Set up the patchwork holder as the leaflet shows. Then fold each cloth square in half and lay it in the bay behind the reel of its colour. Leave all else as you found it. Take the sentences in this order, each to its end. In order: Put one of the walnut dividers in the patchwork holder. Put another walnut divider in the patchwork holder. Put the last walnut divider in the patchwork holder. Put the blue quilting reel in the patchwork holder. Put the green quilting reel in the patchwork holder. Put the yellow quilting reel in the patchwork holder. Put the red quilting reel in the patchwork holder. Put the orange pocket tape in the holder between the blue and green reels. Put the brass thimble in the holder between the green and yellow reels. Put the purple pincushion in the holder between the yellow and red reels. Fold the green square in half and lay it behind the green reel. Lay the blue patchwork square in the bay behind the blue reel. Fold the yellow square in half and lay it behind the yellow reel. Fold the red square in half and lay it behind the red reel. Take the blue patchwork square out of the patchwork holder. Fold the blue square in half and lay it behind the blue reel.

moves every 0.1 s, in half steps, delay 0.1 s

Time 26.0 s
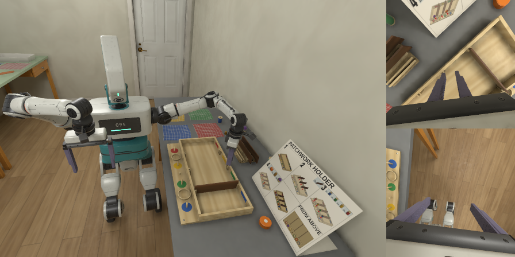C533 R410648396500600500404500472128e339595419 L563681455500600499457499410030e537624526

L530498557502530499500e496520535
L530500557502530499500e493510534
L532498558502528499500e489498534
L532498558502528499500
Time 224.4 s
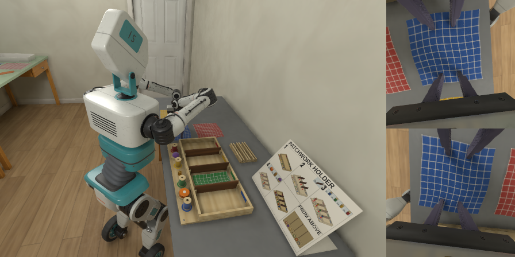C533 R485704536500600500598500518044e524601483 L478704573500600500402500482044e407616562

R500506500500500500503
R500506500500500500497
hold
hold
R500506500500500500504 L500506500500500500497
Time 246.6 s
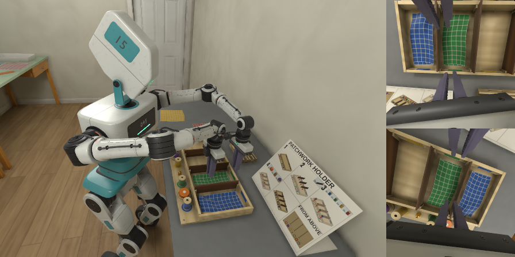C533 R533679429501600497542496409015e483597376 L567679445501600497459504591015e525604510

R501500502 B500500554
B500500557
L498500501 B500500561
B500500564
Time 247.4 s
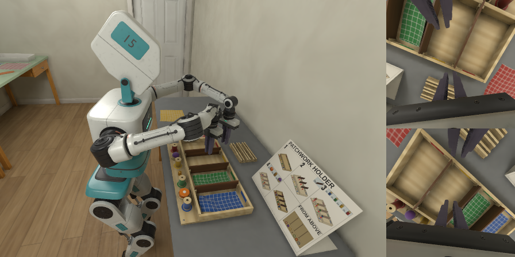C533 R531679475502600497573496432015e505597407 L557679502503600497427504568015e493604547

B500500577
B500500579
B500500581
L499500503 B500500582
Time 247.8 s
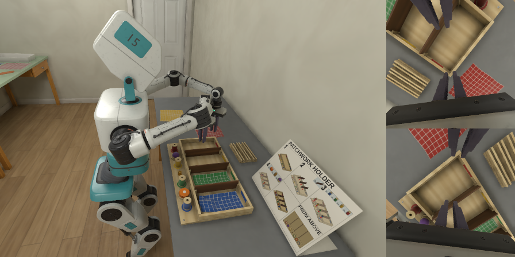C533 R523679498503600498586496449015e511597423 L542679530503600498414504551015e474604559

R498500501 B500500584
L500500500 B500500585
B500500585
B500500585
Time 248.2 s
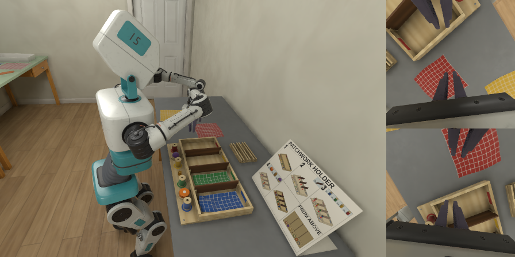C533 R504679527504600499597496476015e514597455 L513679563504600499403504524015e436604571

B500500585
B500500585
B500500584
B500500584
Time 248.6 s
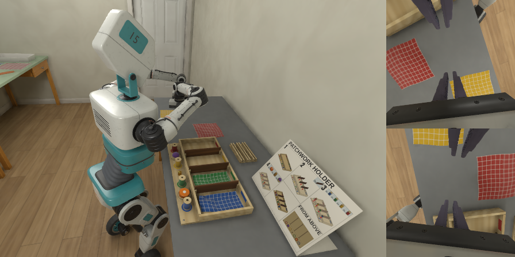C533 R484679544504600499600496499015e511597474 L484679582504600499400504502015e412604573

B500500583
L500500500501498502500 B500500582
B500500580
B500500578
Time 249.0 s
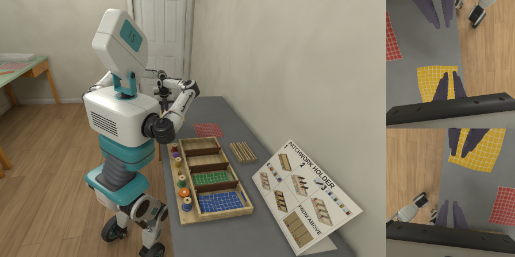C533 R454679559504600501596496527015e499597502 L444679595503600501404503473015e373604564

B500500576
B500500573
B500500571
B500500568
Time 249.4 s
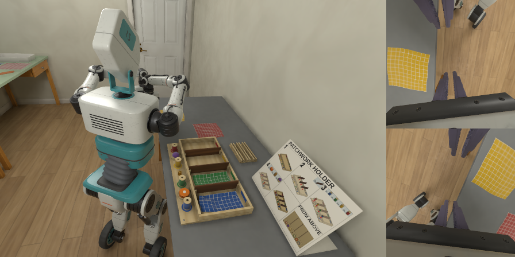C533 R431679564504600501589496546015e488597515 L414679598503600501411503454015e354604555

B500500565
B500500562
L502500499 B500500559
B500500555
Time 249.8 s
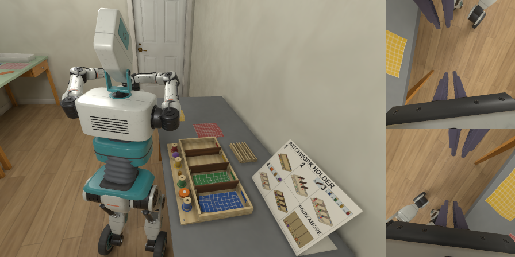C533 R408679565503600502578496563015e473597528 L384679594503600502422503437015e334604540

R503500501 B500500551
B500500547
B500500543
L500500500500502500500 B500500539
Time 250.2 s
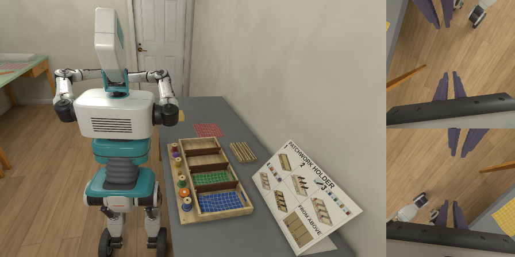C533 R390679562503600503567496574015e460597536 L363679587502600502433503426015e320604525

B500500534
B500500530
L503500501 B500500525
B500500520
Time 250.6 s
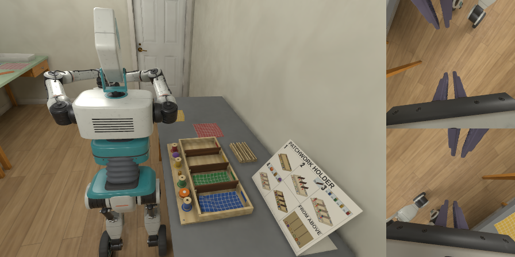C533 R379679558503600503560496580015e450597540 L349679581502600503440503420015e312604514

B500500516
R503500501 B500500511
B500500506
hold
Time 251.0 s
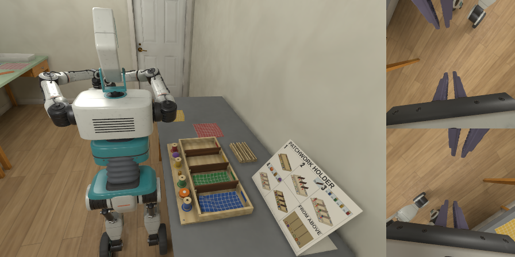C533 R374679557502600503556496583015e446597542 L343679578502600503444503418015e309604509

hold
hold
B505500500
B517500499
B531500497
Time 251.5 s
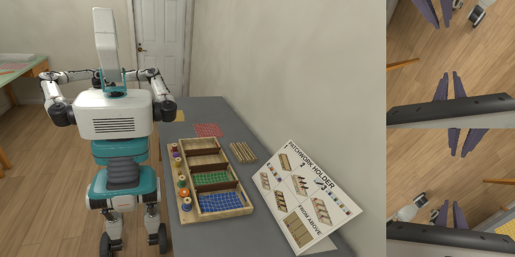C533 R374678558502600503556496583015e445597542 L343678579502600503444504417015e309604509

B543500495
B551500494
B557499493
B560499493
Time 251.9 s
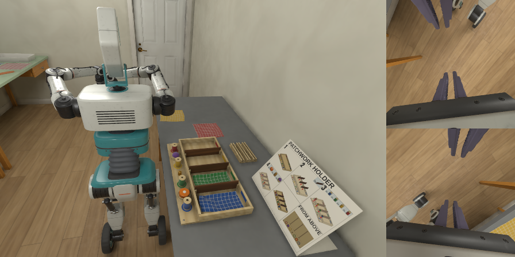C533 R372679581502600503557496582015e443597565 L341679603502600503442503419015e306604535

B560500493
B556500494
B549500495
B539500496
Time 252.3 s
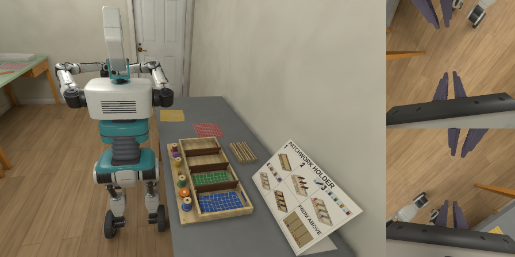C533 R369679607502600503559496581015e440597589 L339679629502600502441503420015e303604561

B527500497
B513500498
B503500496
B499500488
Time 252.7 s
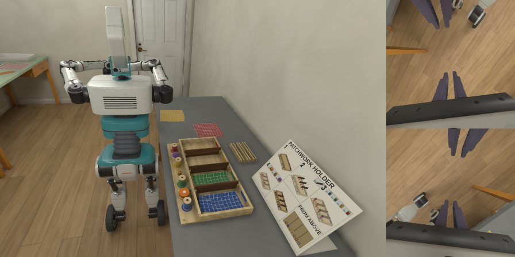C533 R369679615502600502560497580015e439597597 L339679637502600502440503420015e302604570

B499500476
B500500465
R503500501 L503500501 B500500454
R503500501 L503500501 B500500445
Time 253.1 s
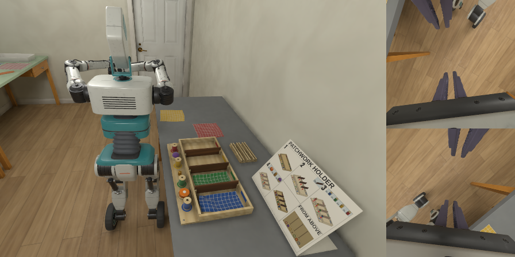C533 R378679617503600503566496575015e445597594 L350679642502600502434503425015e306604576

B500500437
L503500501 B501500431
R502500499 B501500427
B500500424
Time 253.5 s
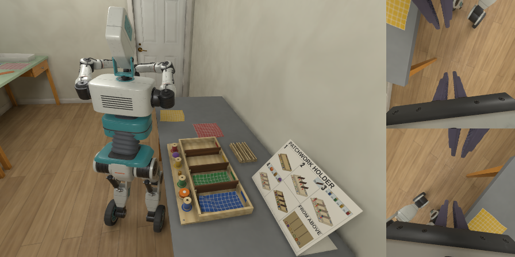C533 R402679621503600502580496560015e462597585 L379679651503600502420503440015e322604594

B500500423
B500500425
B500500429
B500500434
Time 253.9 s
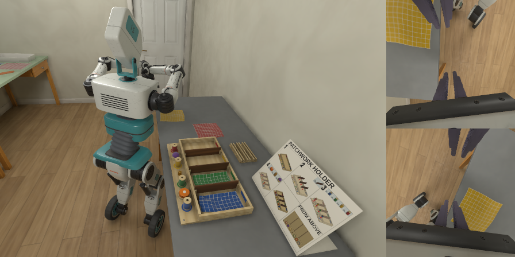C533 R429679619503600501591497540015e480597570 L414679653503600501408503460015e345604611

B500500441
B500500449
R498500501 L498500501 B500500458
B500500469
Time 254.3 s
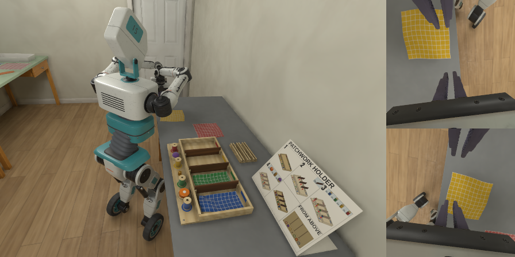C533 R449679613503600501597497524015e491597556 L440679650503600501403503477015e366604621

R498500501 L498500501 B500500481
hold
R498500501 L496500502
hold
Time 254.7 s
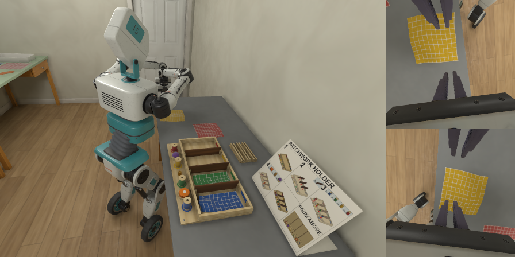C533 R454679611503600501598496519015e493597550 L446679648503600501402503481015e374604623

hold
R500500500
hold
hold
R508506494500500500503 L508506494500500500503
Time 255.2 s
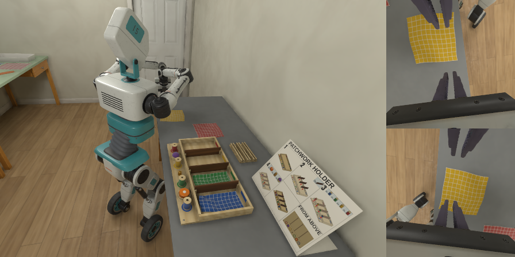C533 R453679611504600500598496519015e493597551 L446679648503600501402503481015e373604623

R517512488501502502509 L519510489500500500509
R528518483 L532516483
R534520478499502503515 L539522478499502503515
R539524474499504503500 L543526474499504503500
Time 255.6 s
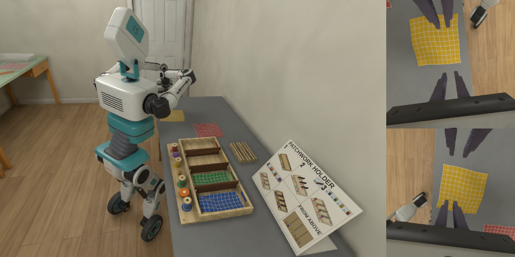C533 R458682609503600501598497518019e497598549 L451682645503600500402503482030e377605623

R542528472499504503507 L547526472501504502506
R541528473499504503500e539504478 L548528474501504502500
R539530474499504503503e534502478 L544530476501504502503
R530536480 L533538481
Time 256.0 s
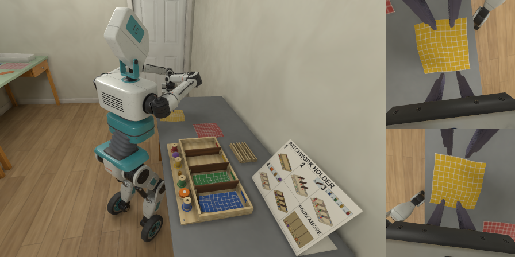C533 R467688602500600500599500515039e508599543 L462688639501600500401501485039e390609620

R520544487500502500500 L522544486500502500500e530520493
R510546493 L510548493e518518496
R504546498 L504544498500500500500
R500538500 L500540500
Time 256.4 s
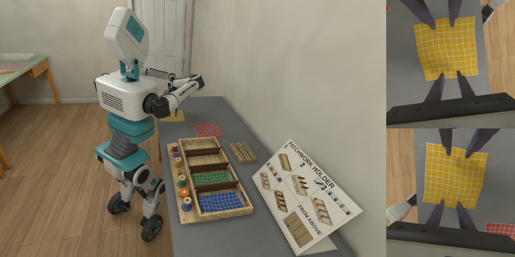C533 R470698600500600500599500514039e511604542 L465698637500600500401500486039e394614619

R500532500 L501530502
R500522500 L501522502
R498516501 L500516500
R500512500 L499512498
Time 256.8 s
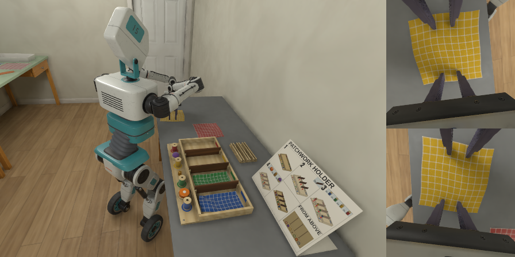C533 R470703600500600500599500514039e510607543 L465703637500600500401500486039e395617619

R500510500 L500510500
hold
hold
R500506500498500501495 L500506500500500500495
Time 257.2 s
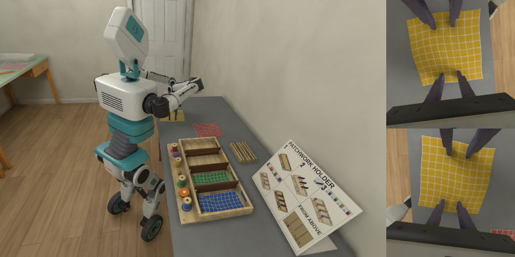C533 R470704600500600500599500514039e510608543 L465705637500600500401500486039e395618619

hold
R500504500500500500500
hold
hold
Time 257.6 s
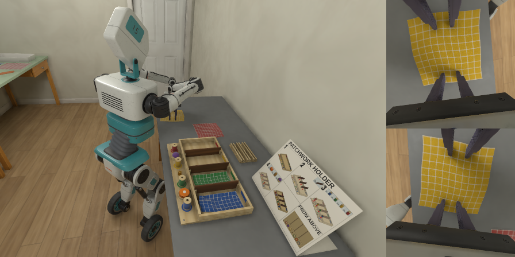C533 R470704600500600500599500514035e510608544 L465705637500600500401500486035e395618619

hold
R502506499500500500497 L500506500498500501497
hold
hold
hold
